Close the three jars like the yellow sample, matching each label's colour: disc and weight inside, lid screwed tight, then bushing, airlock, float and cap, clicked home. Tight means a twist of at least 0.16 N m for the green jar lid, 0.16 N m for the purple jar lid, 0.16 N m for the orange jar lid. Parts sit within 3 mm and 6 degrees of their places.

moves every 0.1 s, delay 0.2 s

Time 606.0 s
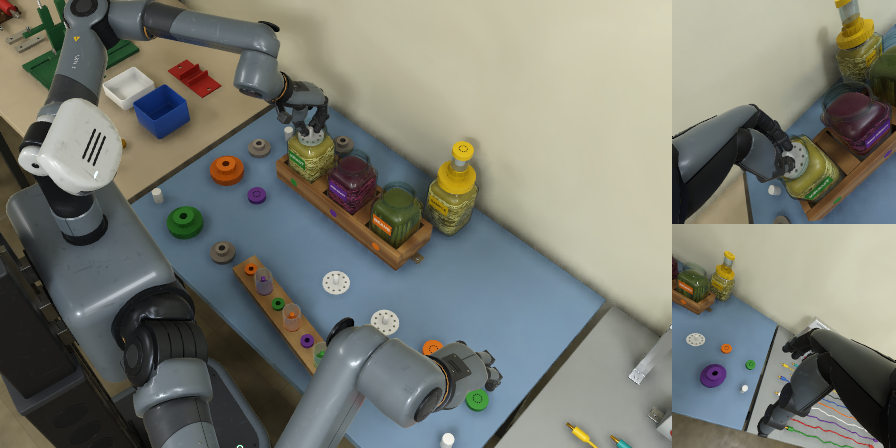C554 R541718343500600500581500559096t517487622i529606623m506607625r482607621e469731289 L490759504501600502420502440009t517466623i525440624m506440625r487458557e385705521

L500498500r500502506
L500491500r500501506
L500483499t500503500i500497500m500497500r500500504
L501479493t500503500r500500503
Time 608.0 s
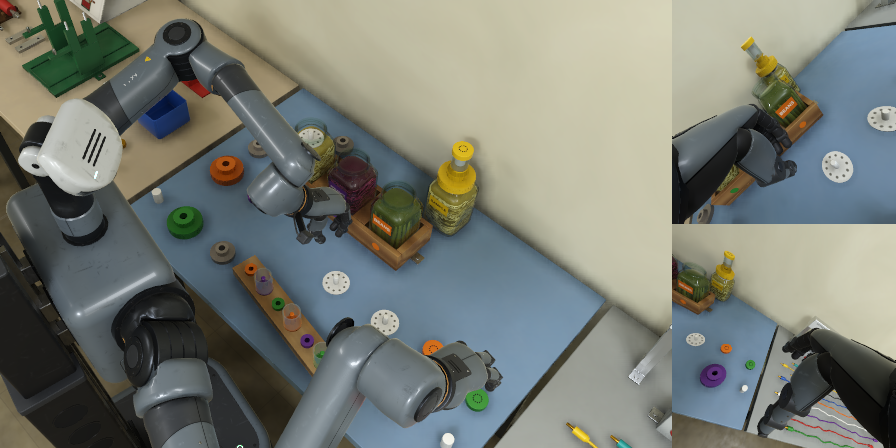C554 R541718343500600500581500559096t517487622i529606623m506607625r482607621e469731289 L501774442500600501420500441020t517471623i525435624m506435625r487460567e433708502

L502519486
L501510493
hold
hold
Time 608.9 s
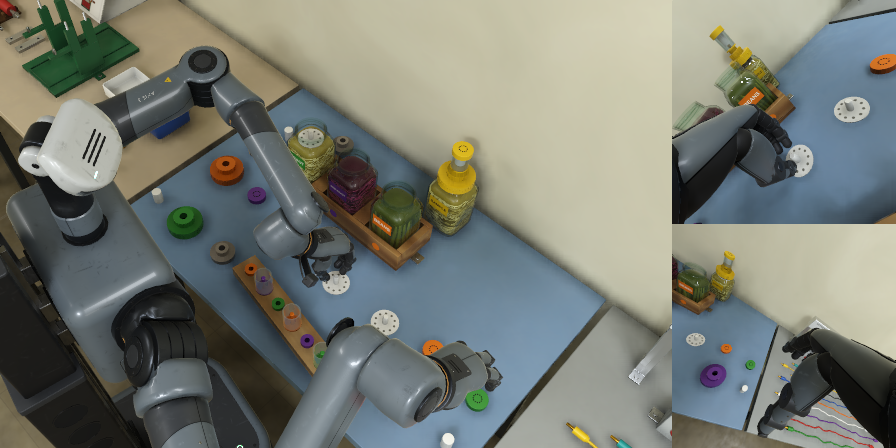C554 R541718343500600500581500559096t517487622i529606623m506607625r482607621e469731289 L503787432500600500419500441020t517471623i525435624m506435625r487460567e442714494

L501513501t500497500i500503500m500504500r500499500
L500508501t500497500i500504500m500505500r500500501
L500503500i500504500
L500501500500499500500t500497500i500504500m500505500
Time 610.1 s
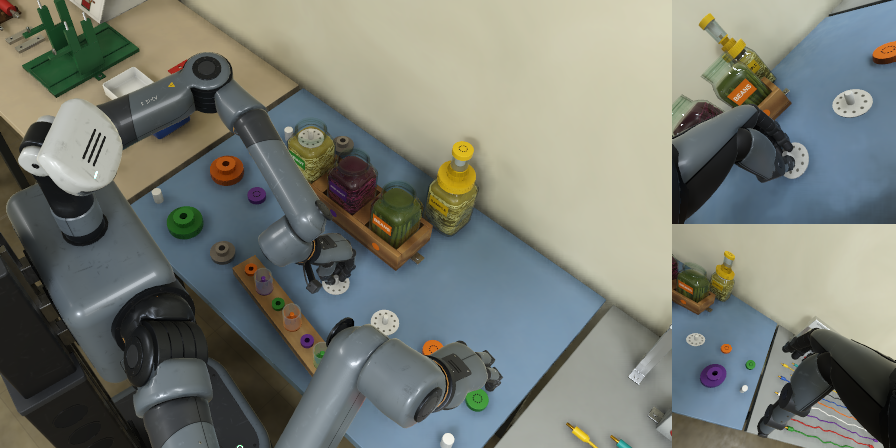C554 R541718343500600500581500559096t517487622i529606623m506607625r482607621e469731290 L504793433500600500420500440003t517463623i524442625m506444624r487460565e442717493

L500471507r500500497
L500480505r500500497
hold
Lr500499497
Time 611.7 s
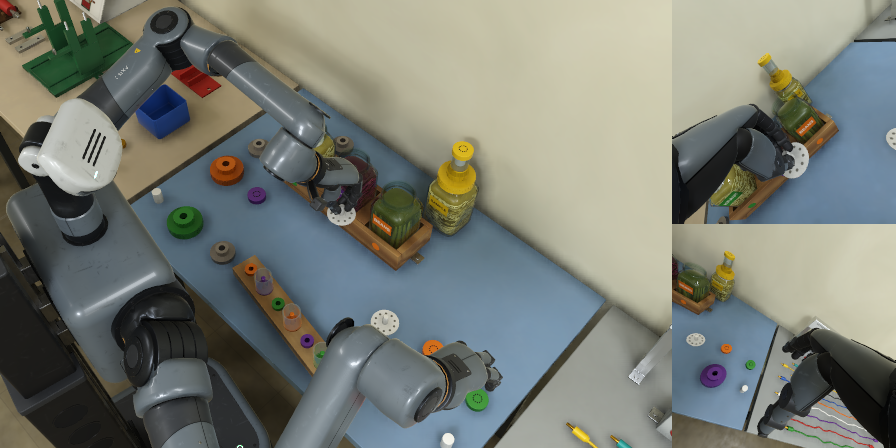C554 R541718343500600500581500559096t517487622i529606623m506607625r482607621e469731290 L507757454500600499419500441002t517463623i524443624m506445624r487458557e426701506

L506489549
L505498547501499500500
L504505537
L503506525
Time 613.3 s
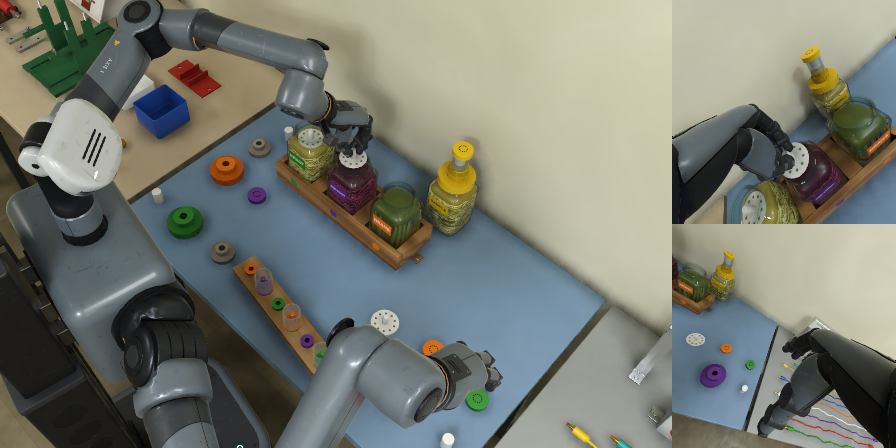C554 R541718343500600500581500559096t517487622i529606623m506607625r482607621e469731290 L512753483503600500420503440002t517463623i524443624m506445624r487458557e413703514

L500511500
L500509500
L500507500
L500504500t500494498i500504499m500503499r500499500
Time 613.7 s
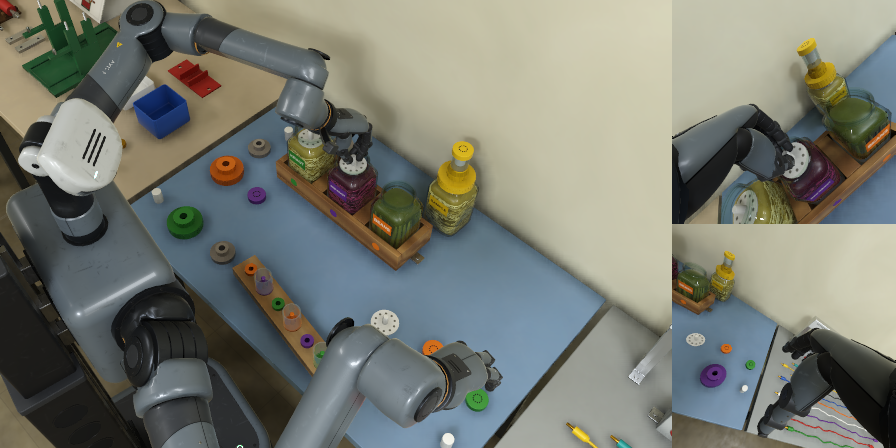C554 R541718343500600500581500559096t517487622i529606623m506607625r482607621e469731289 L512758483504600500420503440002t517463623i524443624m506445624r487458557e413705514

L499502500t500498500i500501500m500501500r500499500
Lt500501500i500499500m500499500r500501500
Lt500501500i500499500r500501500
Lt500502500i500498500m500498500
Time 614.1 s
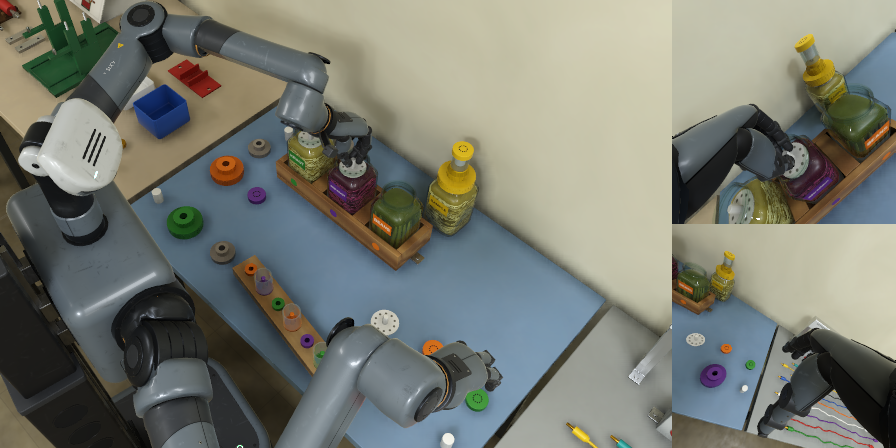C554 R541718343500600500581500559096t517487622i529606623m506607625r482607621e469731289 L512759483504600500420503440004t517464623i524442625m506444625r486457557e413706515

Lt500502500i500498500m500497500
Lt500503500i500497500m500497500
Lt500502500m500496500r500500502
Lr500501505
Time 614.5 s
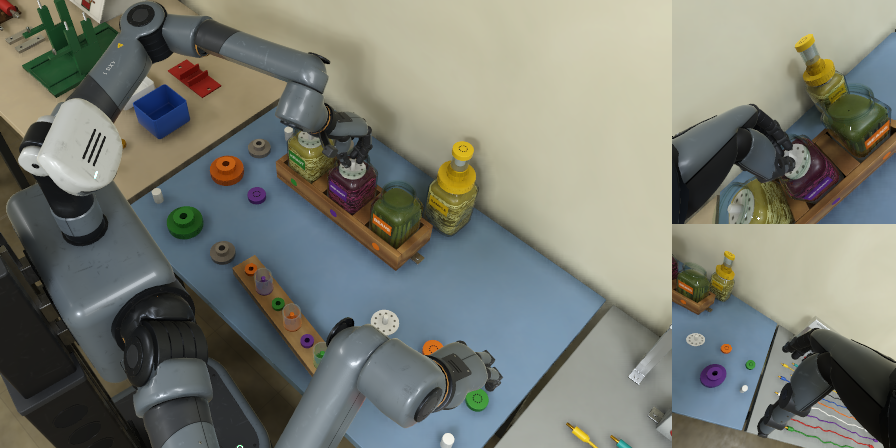C554 R541718343500600500581500559096t517487622i529606623m506607625r482607621e469731289 L512759483504600500420503440010t517466623i525439625m506441625r487458557e413706515

L500498500t500501500r500501505
L500491500m500499500r500501506
L500482499t500503500i500498500m500497500r500501505
L501478493t500503500i500497500
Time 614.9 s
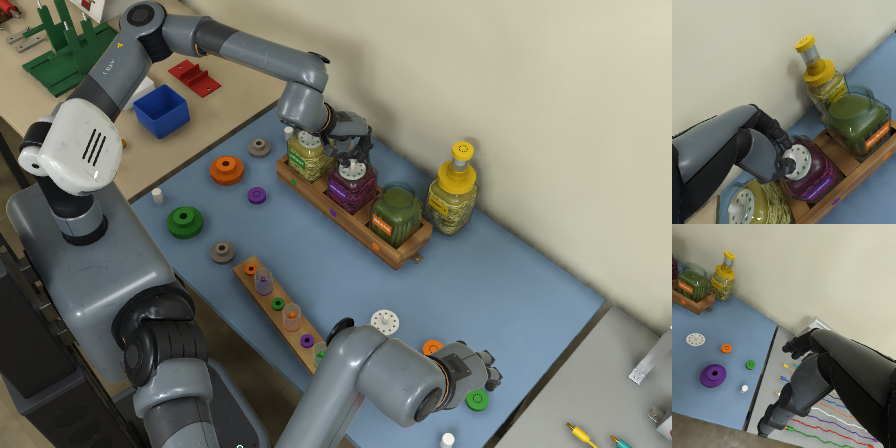C554 R541718343500600500581500559096t517487622i529606623m506607625r482607621e469731290 L512758483504600500420503440013t517468623i525438625m506438625r487459563e413705515

L503480484t500503500r500500502
L507486469m500499500
L509494457500500501500
L510502451
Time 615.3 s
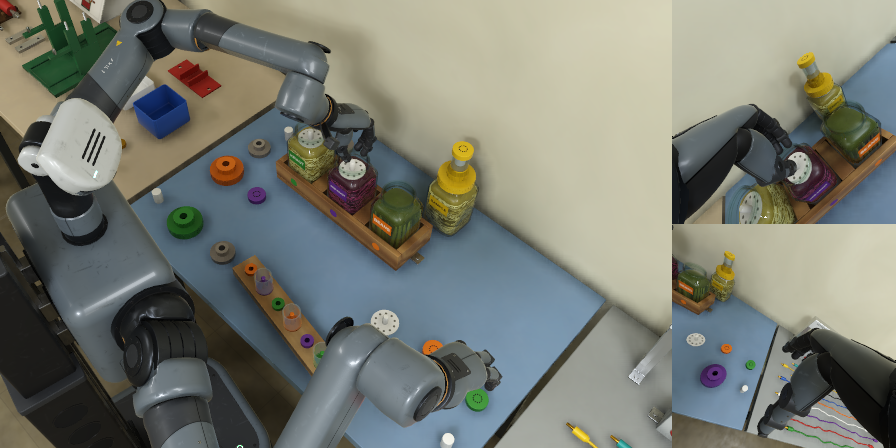C554 R541718343500600500581500559096t517487622i529606623m506607625r482607621e469731290 L514749475504600500420503440019t517471623i525435625m506435625r487460566e417702511

L511508449
L511513450
L510517451500500501500
L509521453
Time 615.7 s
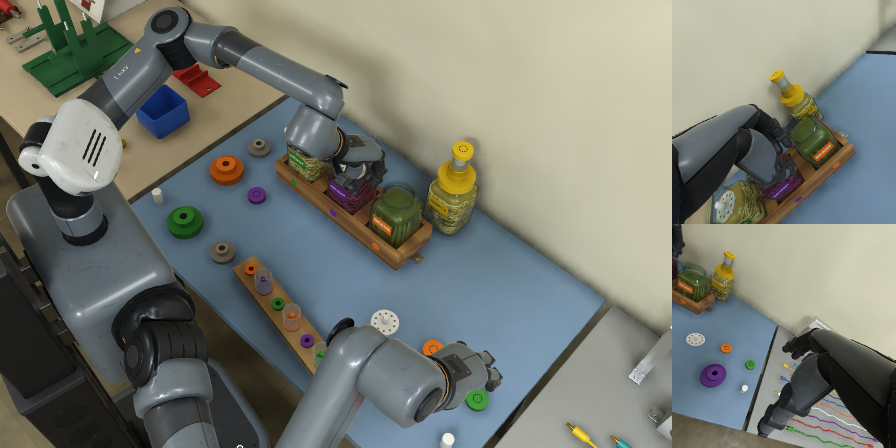C554 R541718343500600500581500559096t517487622i529606623m506607625r482607621e469731289 L518751456503600500420502440020t517471623i525435625m506435625r487460566e428701504

L509524454
L509527456
L509529457499501500500
L509532459
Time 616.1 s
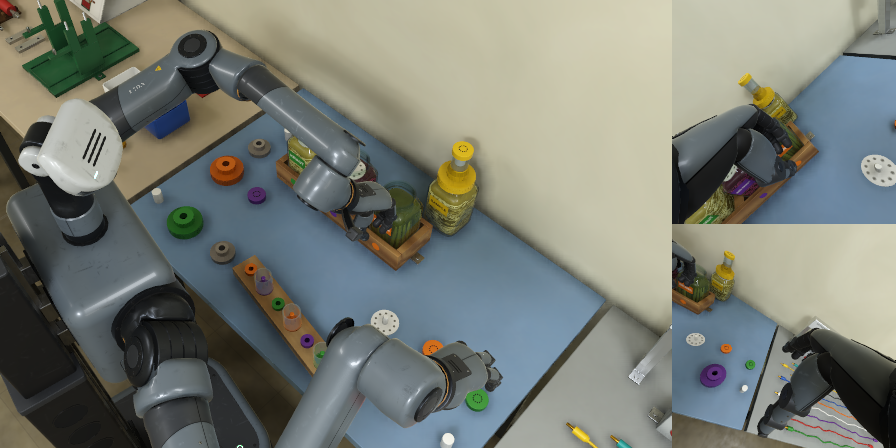C554 R541718343500600500581500559096t517487622i529606623m506607625r482607621e469731289 L522761435501600501420501440020t517471623i525435625m506435625r487460566e441703490

L508535462
L507536466500500500500
L506534470
L504528477500500500500
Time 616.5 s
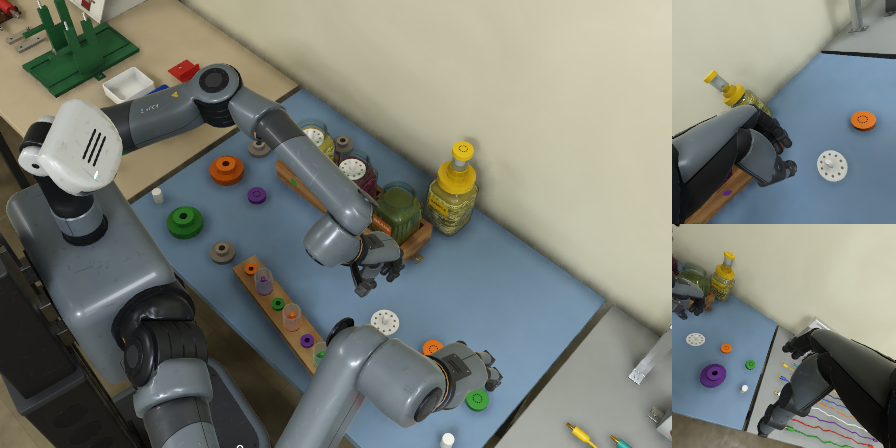C554 R541718343500600500581500559096t517487622i529606623m506607625r482607621e469731289 L526776418501600500419501441020t517471623i525435625m506435625r487460566e451710476

L503520485
L501510493499500500500
L500503498
hold
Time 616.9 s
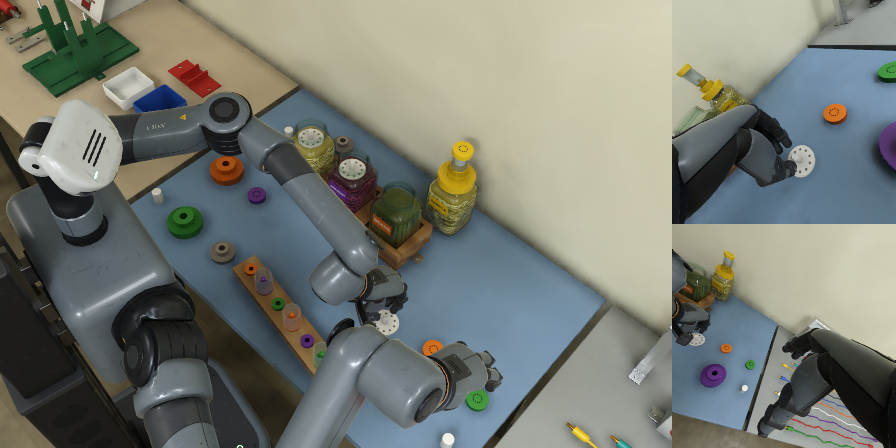C554 R541718343500600500581500559096t517487622i529606623m506607625r482607621e469731289 L527787409500600500419500441020t517471623i525435625m506435625r487460566e455716465

hold
L502507503t500498500i500503500m500502500
L504513504
L504515503t501493499i500504499m500503499r500500498
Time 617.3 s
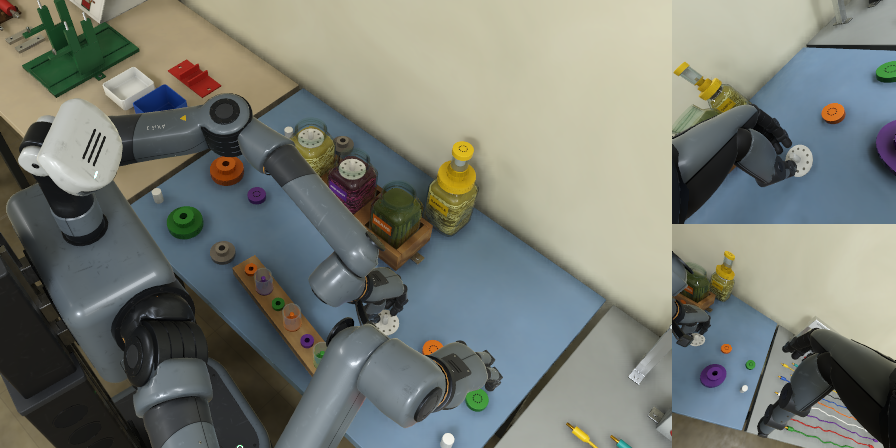C554 R541718343500600500581500559096t517487622i529606623m506607625r482607621e469731289 L528787409500600500419500441020t517471623i525435625m506435625r487460566e455717464

L502513502t500496500i500505500m500504500r500500501
L500509501i500505500m500505500r500500501
Lt500498501i500505500
L500501500t500497501i499506500m500505500
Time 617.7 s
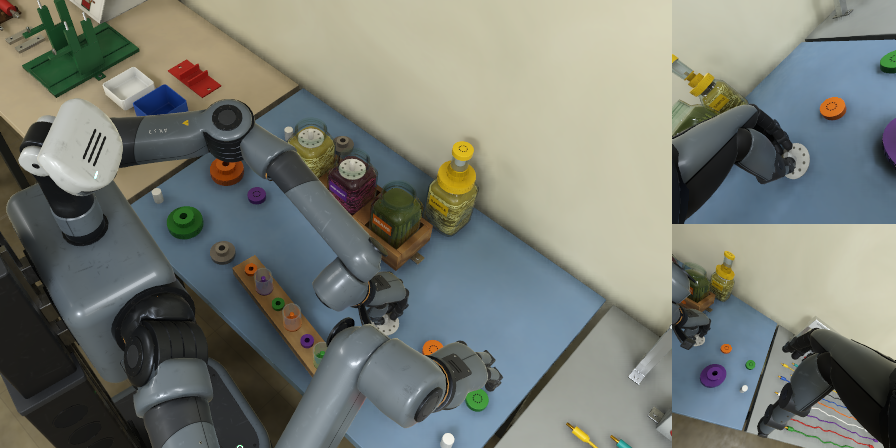C554 R541718343500600500581500559096t517487622i529606623m506607625r482607621e469731290 L529793410500600500420500441010t517466623i525440625m506439624r487460566e455720464

L500500500500499500500t500496500i499506500m500505500
Lt500500499i500500499m500502500
L500500500500500500500t500494498i500502499m500501499r500500499
L500499500500501500500t501490497i500503498m500502498r500500497
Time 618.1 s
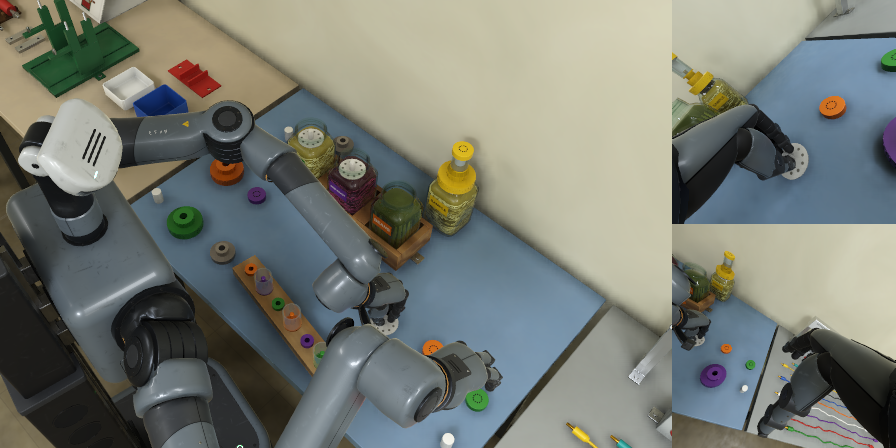C554 R541718343500600500581500559096t517487622i529606623m506607625r482607621e469731290 L529794410500600500420500440004t517466624i524445626m506444625r487460567e455720464

L500497500
L499490500t501492498i500504499r500500497
L499481501r500500497
L500473505m500504498r500500497
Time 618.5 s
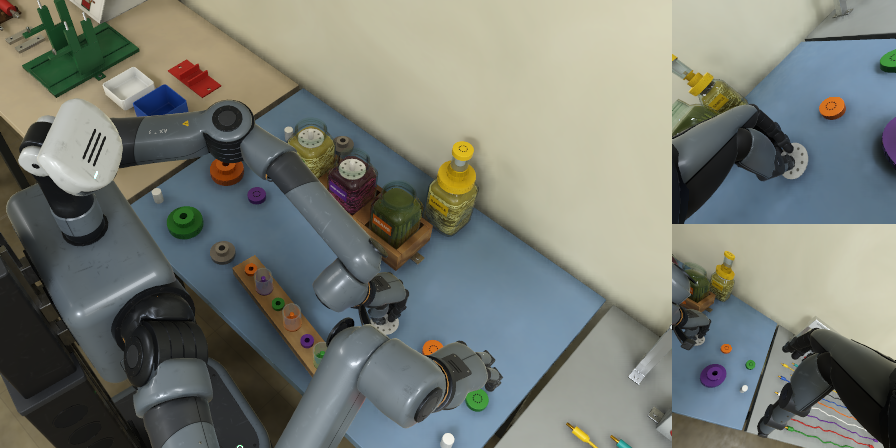C554 R541718343500600500581500559096t517487622i529606623m506607625r482607621e469731290 L529793410500600500420500441003t517464623i524445625m506443624r487460564e455720464

L500471508r500500497e497488510
L500481506e498493507
L500494502r500499497e500499501
hold
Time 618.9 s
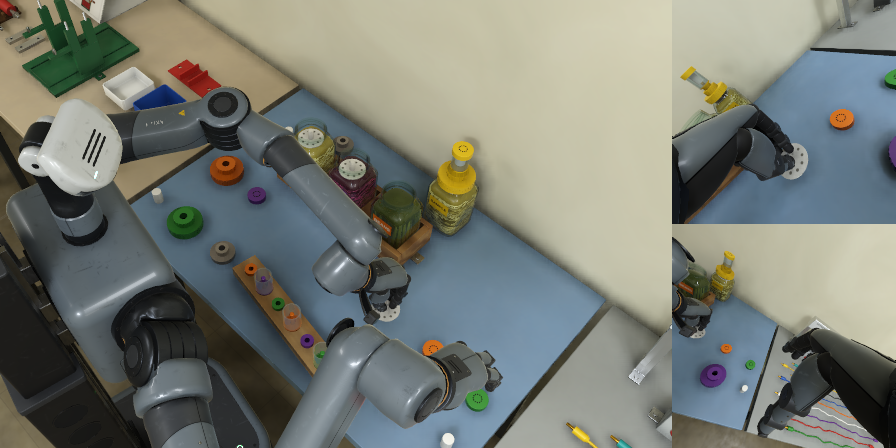C554 R541718343500600500581500559096t517487622i529606623m506607625r482607621e469731289 L529782412500600500420500441003t517464624i524445625m506443624r487460560e454715467

hold
L500491505r500499499
L500482511
L501471519
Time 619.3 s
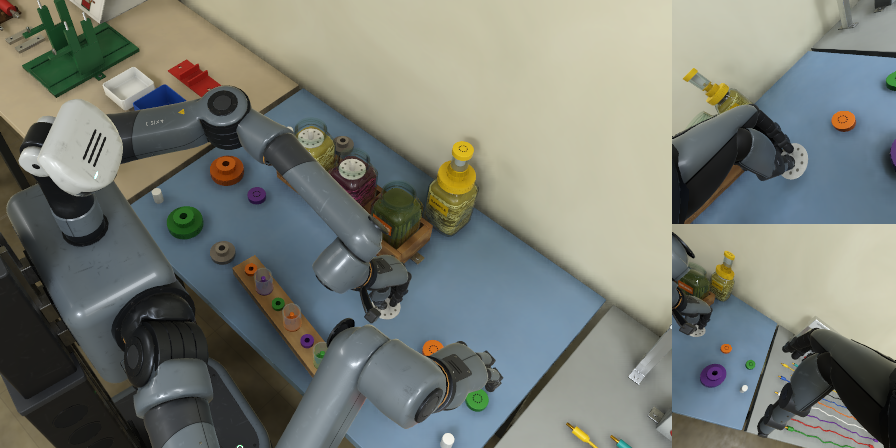C554 R541718343500600500581500559096t517487622i529606623m506607625r482607621e469731290 L529781412500600500420500441003t517464624i524445625m506443624r487459558e454715467

L502462526
L502458531
L502459534
L502462538
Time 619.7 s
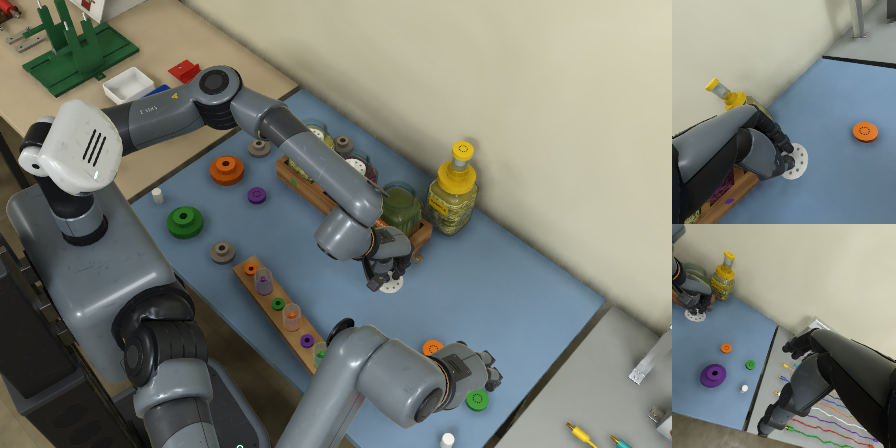C554 R541718343500600500581500559096t517487622i529606623m506607625r482607621e469731290 L530767422500600500420500441003t517464624i524445625m506443624r487458557e452709474

L502466541
L503472545
L504479548
L504489550
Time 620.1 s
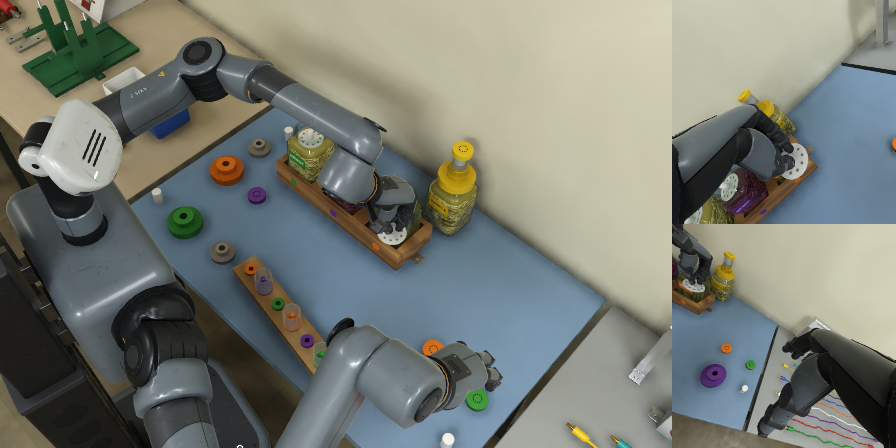C554 R541718343500600500581500559096t517487622i529606623m506607625r482607621e469731290 L531751439500600499419500441003t517464624i524445625m506443624r487458557e445702484

L504499548
L503505537
L502506525
L501504512501500500500i500505498r500499499
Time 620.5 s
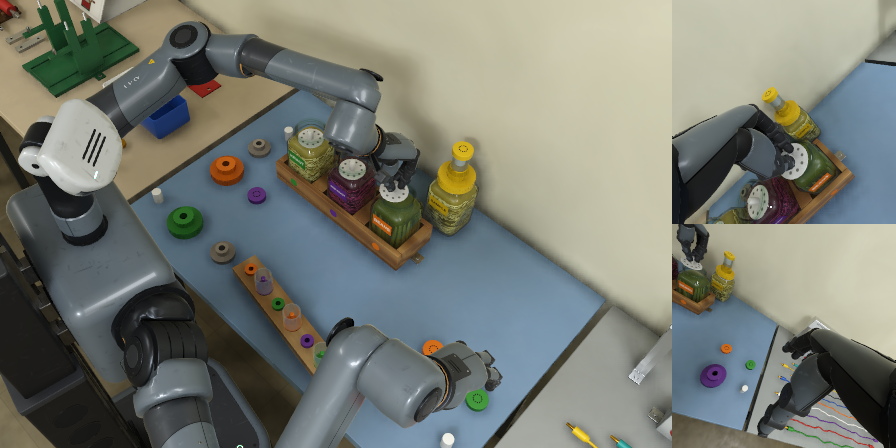C554 R541718343500600500581500559096t517487622i529606623m506607625r482607621e469731290 L533748460500600499420500441003t517464624i524445625m506443624r487458557e438701494

L500501503
hold
hold
L502501497500500499500
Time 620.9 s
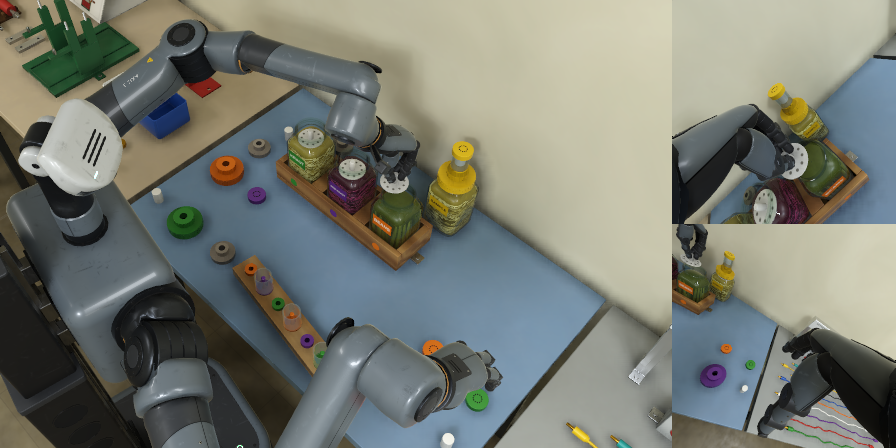C554 R541718343500600500581500559096t517487622i529606623m506607625r482607621e469731290 L533749464500600500419500441003t517464624i524445625m506443624r486457557e436702497

L504502494t501491497
L505504492500500499500
L504506493
L502508496500500499500i500505498m500504498
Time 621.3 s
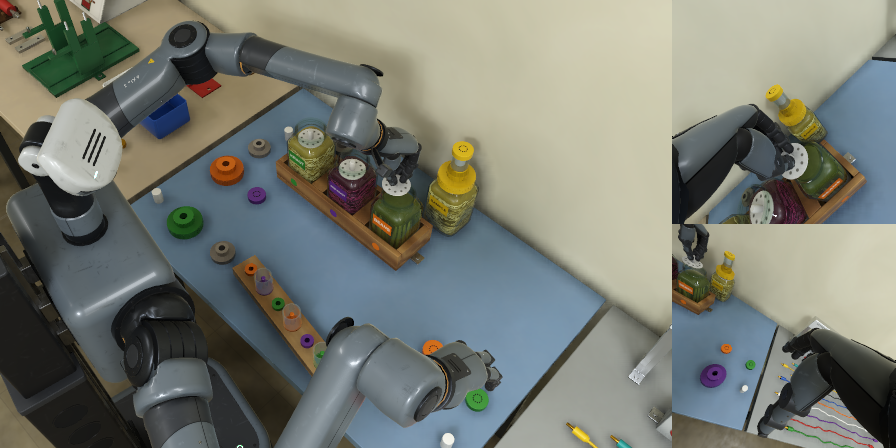C554 R541718343500600500581500559096t517487622i529606623m506607625r482607621e469731290 L534750462501600500419501441003t517464623i524445625m506443624r486457557e437703496

L501510498
L501511499t501491497
L500512500
L500511500t501490497m500505498
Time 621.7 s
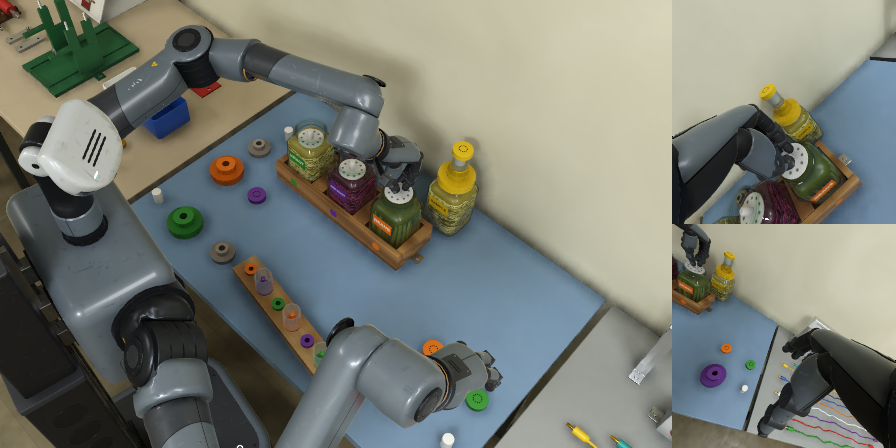C554 R541718343500600500581500559096t517487622i529606623m506607625r482607621e469731290 L535754461502600500419502441003t517464623i524445624m506443624r486457557e438704495

L500508500i500506498
L500506500e501505501
L500504501t501493498i500504499m500503499e500505502
L499502501500499500500t500498499i500501499m500501499
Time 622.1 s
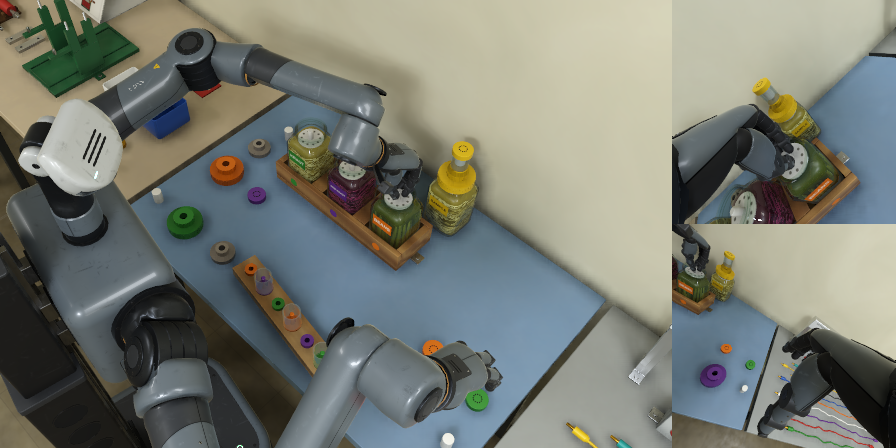C554 R541718343500600500581500559096t517487622i529606623m506607625r482607621e469731290 L535758461502600500419502441002t517463623i524445624m506443624r486457557e438706495

Lt500501500i500499500m500499500
Lt500501500i500499500m500499500
Lt500501500i500498500m500498500
Lt500502500i500497500m500497500
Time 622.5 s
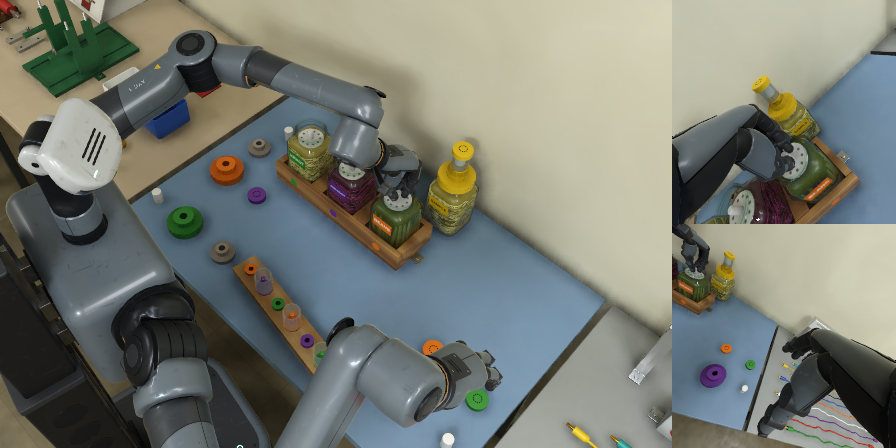C554 R541718343500600500581500559096t517487622i529606623m506607625r482607621e469731289 L535759461502600500420502440005t517465623i524444625m506442624r486457557e439707496

L500500500t500504500i500496500m500496500
Lt500503500i500496500r500500501
Lt500501500i500496500m500499500r500501505
L500498500r500503507
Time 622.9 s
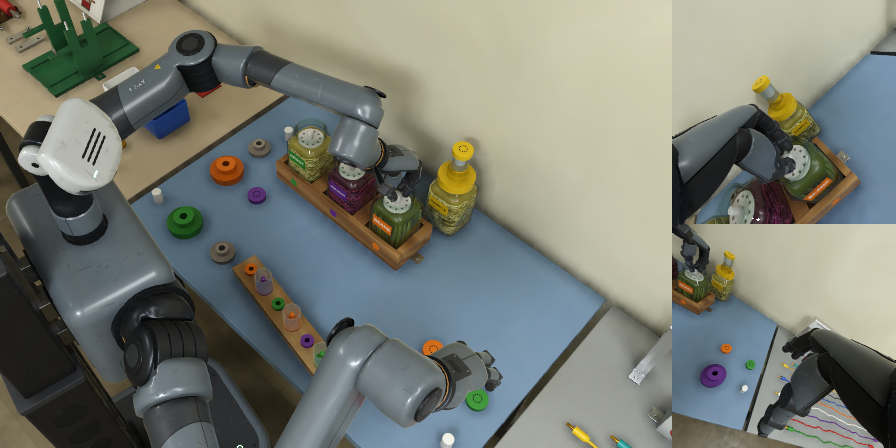C554 R541718343500600500581500559096t517487622i529606623m506607625r482607621e469731289 L535759461502600500420502440012t517468623i525441625m506439624r486457557e439707496

L500491500r500502507
L499483501t500503500i500497500m500497500r500501505
L493478505t500509500i501492500m500491500
L485477511500498500500t500512500i501489500m500488500
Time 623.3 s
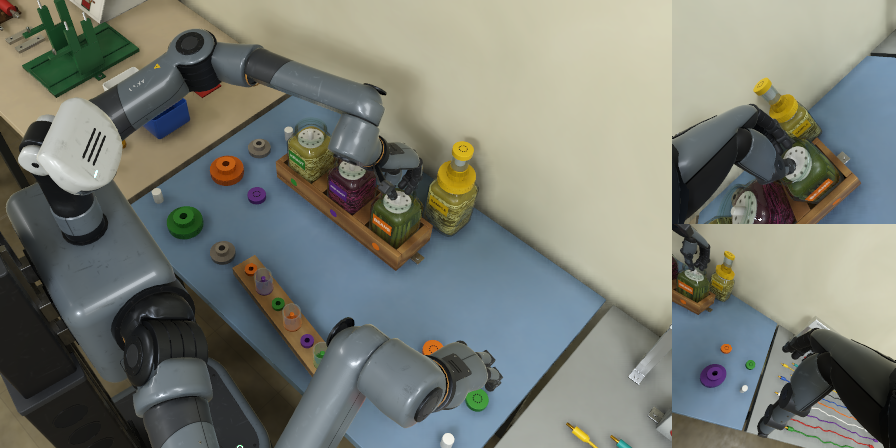C554 R541718343500600500581500559096t517487622i529606623m506607625r482607621e469731289 L535757461502600500420502440014t517468623i525437625m506438624r487459564e439706496

L474479521500497500500r500500501
L465482528500497500500m500496500
L460487532500497501500
L459491534500497501500
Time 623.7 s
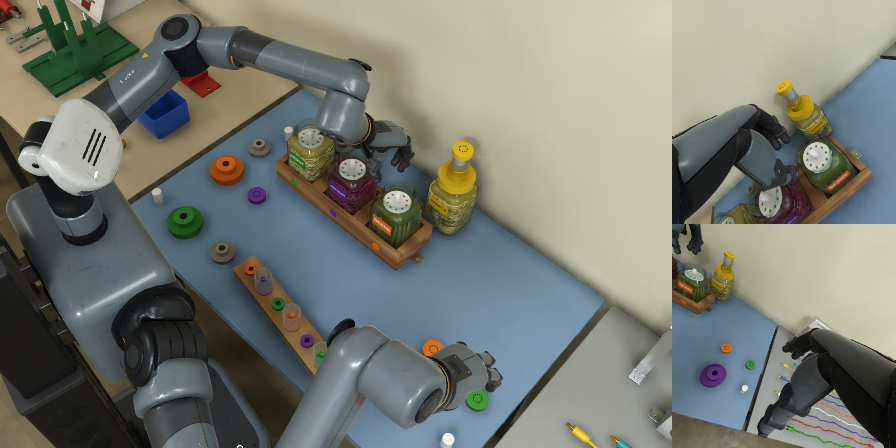C554 R541718343500600500581500559096t517487622i529606623m506607625r482607621e469731289 L527747467503600500422502438036t517480623i526427625m506426624r487459566e433702500

L459494534500497501500
L458497534500497501500
L458500534499497501500
L458502534499497501500
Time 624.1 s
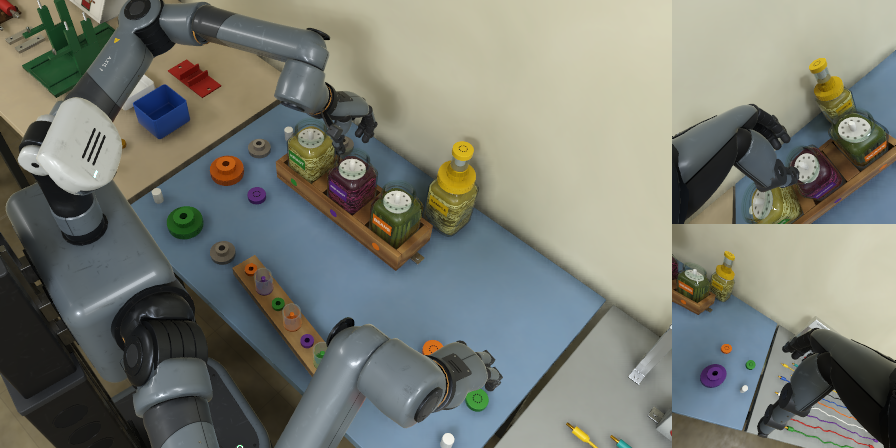C554 R541718343500600500581500559096t517487622i529606623m506607625r482607621e469731289 L509743482502600501425502434038t516481623i526426625m506426624r487459567e415699512

L458505534500497501500
L458508533500497501500
L459511533500497501500
L461515532500498501500
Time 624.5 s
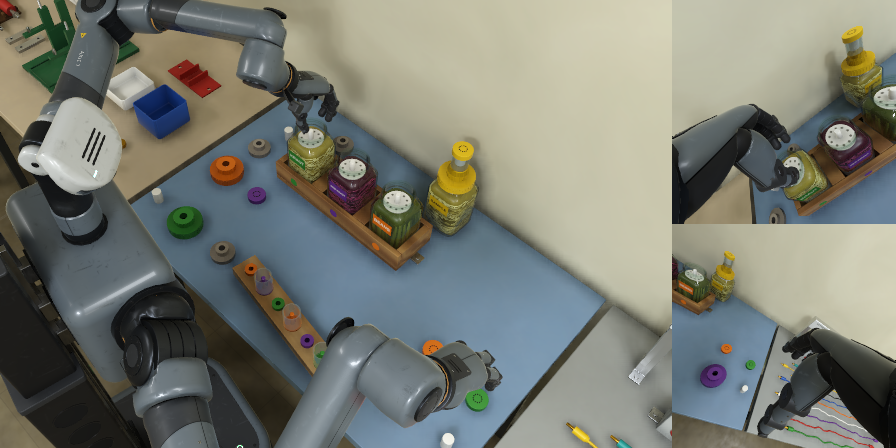C554 R541718343500600500581500559096t517487622i529606623m506607625r482607621e469731289 L488745499502600500428501431038t516481623i526426625m506426624r487459567e388701520

L462519531500498501500
L463523530500497501500
L466529528500497501500
L469534526500497501500
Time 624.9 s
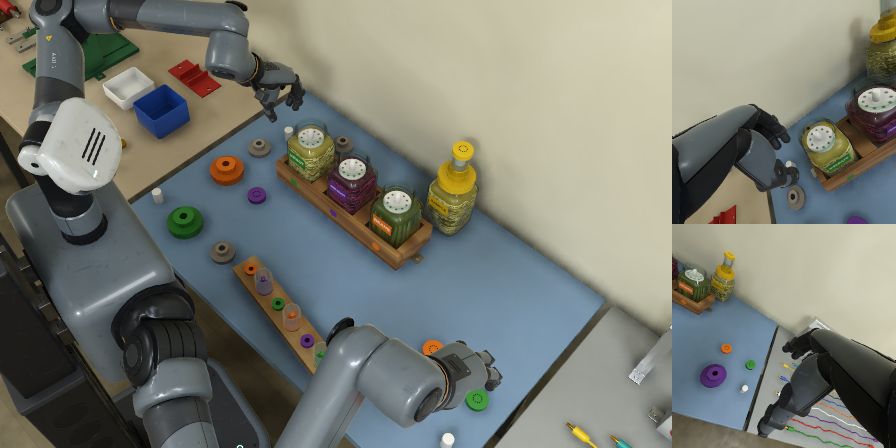C554 R541718343500600500581500559096t517487622i529606623m506607625r482607621e469731289 L473752511502600500430501428038t516481623i526426625m506426624r487459567e371702519

L474540522500497501500
L479544518500497500500
L485546512500497500500
L490545508500497501500
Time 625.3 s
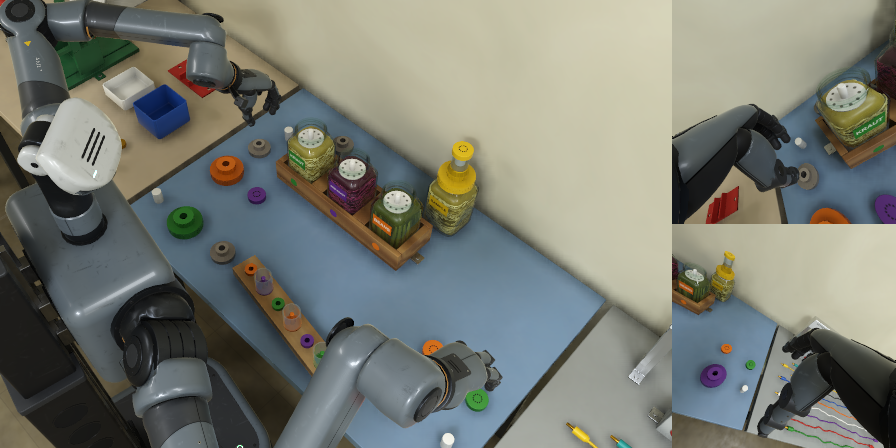C554 R541718343500600500581500559096t517487622i529606623m506607625r482607621e469731289 L460768521501600500433500425038t516481623i526426625m506426624r487459567e356704515

L495536504500497501500
L499525502500497500500
L500513501
hold
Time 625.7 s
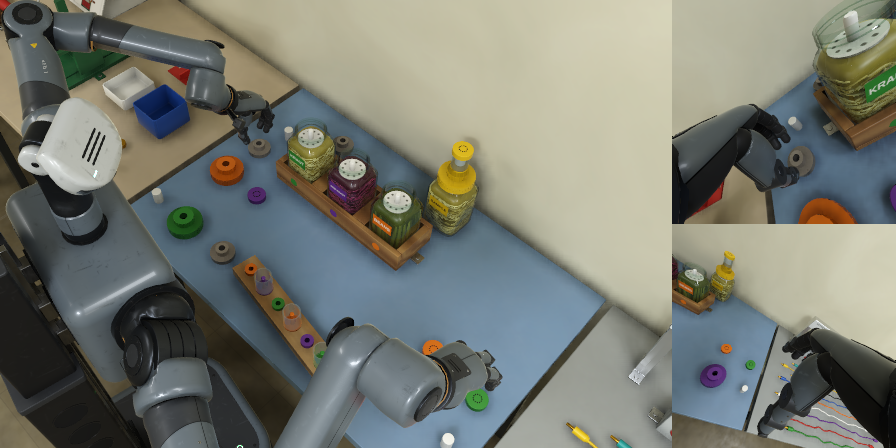C554 R541718343500600500581500559096t517487622i529606623m506607625r482607621e469731289 L457785524500600499437499422038t516481623i526426625m506426624r487459567e356707516

hold
hold
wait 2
L502506502t500498500
L504513504t501494500i500503500m500502500r500500499
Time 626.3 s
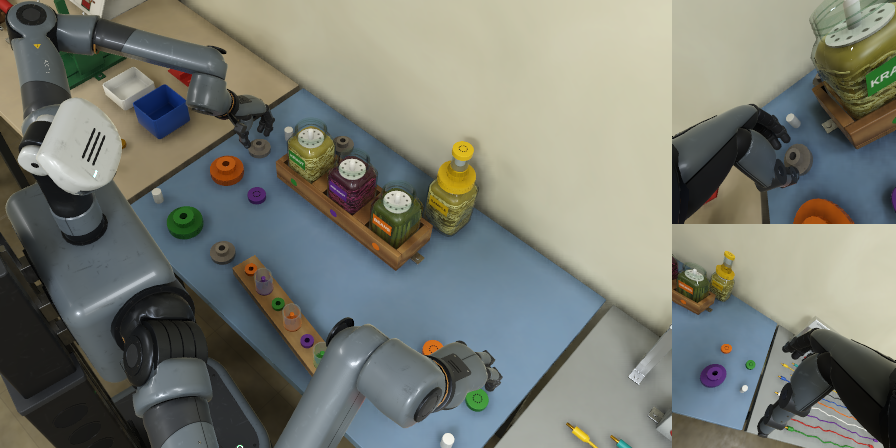C554 R541718343500600500581500559096t517487622i529606623m506607625r482607621e469731289 L457787524500600500438500422038t516481623i526426625m506426624r487459567e357708516

L504515503t500495500i500505500m500505500r500501500
L502513502t500496500
L500508500t500496500i500505500m500505500r500500501
L500504499i500505500m500505500
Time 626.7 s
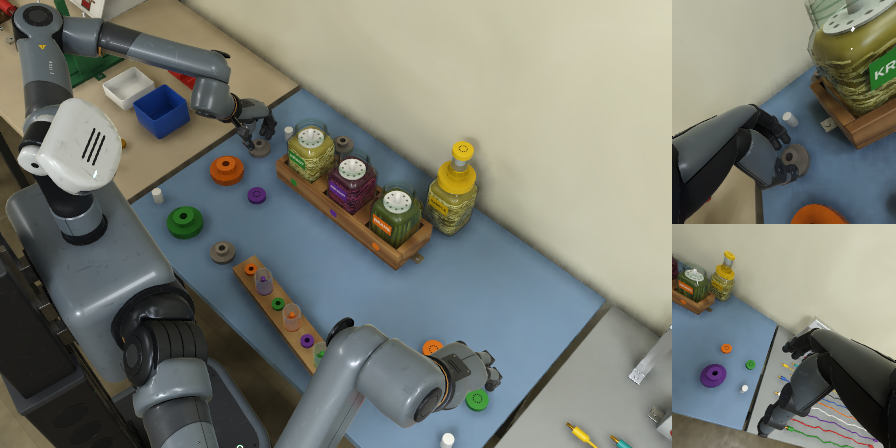C554 R541718343500600500581500559096t517487622i529606623m506607625r482607621e469731289 L458792525500600500438500422031t517476623i526429625m506428624r487460566e359710518

Lt500497500i500505500m500505500
L500500500500499500500t500497500i500505500m500505500
Lt500501500i500505500m500499500
L500500500500500500500i500503500
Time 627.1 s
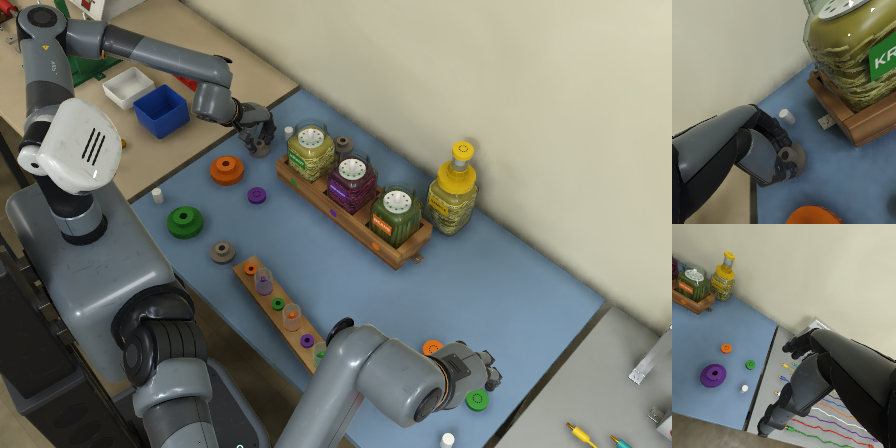C554 R541718343500600500581500559096t517487622i529606623m506607625r482607621e469731289 L458794525500600500438500422022t517473624i525435625m506434625r487460567e360711518

Lt500493499i500502499m500503499r500500499
Lt501487497i500503498m500507498r500500497
L500499500t501491498i500502499m500505499
L500497500t501492498i500503499r500500497
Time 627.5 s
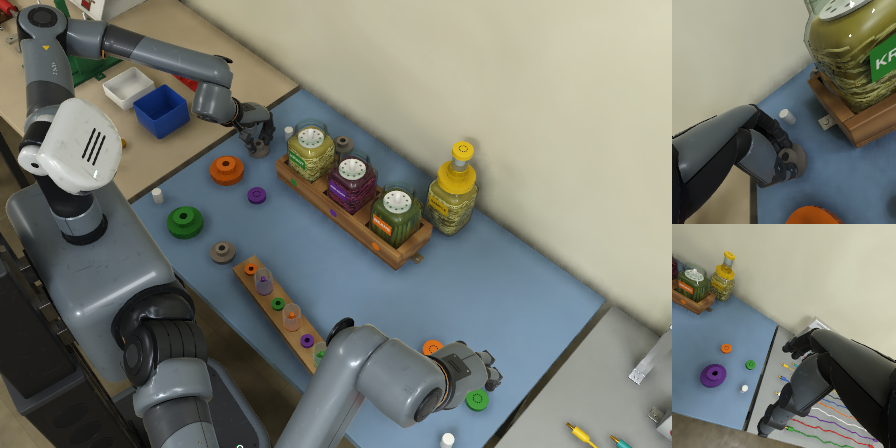C554 R541718343500600500581500559096t517487622i529606623m506607625r482607621e469731289 L458794525500600500438500421021t517474624i525437625m506434624r487460567e360711518

L500491500500501500500t501491498i500504499m500505498r500500497
L500484500500502500500t501490498i500505499m500506498r500500497
L501476499500502500500t501489498i500506499m500507498r500500497
L501473499500503500500t501488497r500500497
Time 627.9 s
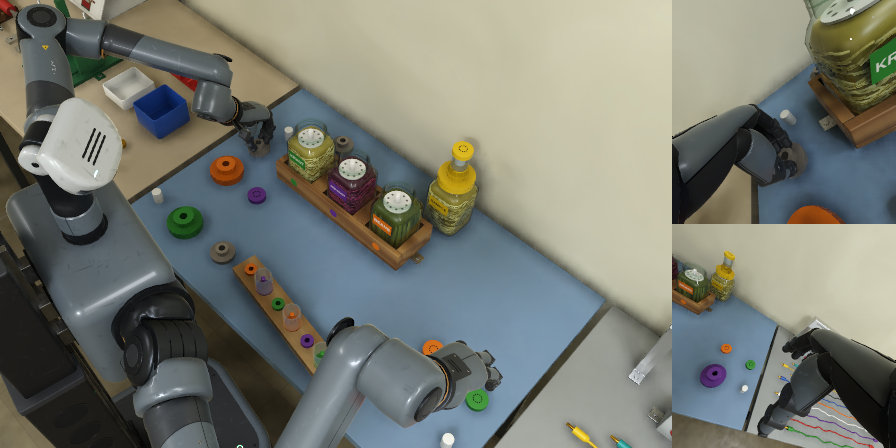C554 R541718343500600500581500559096t517487622i529606623m506607625r482607621e469731289 L458792526500600500437500422019t517472623i525437624m506435625r487460562e359710517

L501482499t501486496i499507498m500508497
Lt501485496r500499497
hold
L500500501
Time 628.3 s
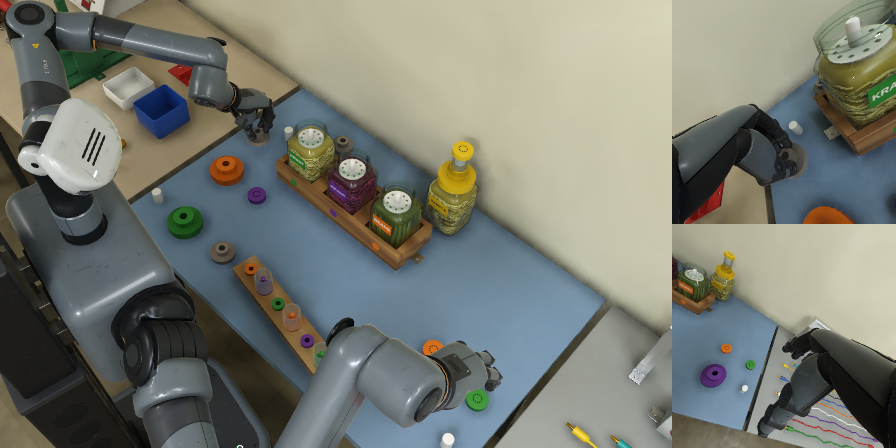C554 R541718343500600500581500559096t517487622i529606623m506607625r482607621e469731289 L458783525500600500435500424018t517471624i525437625m506435625r487460559e357708516

L500498500m500508497r500499499
L501491499501502500500
L504483497501503500500
L507472494500504500500
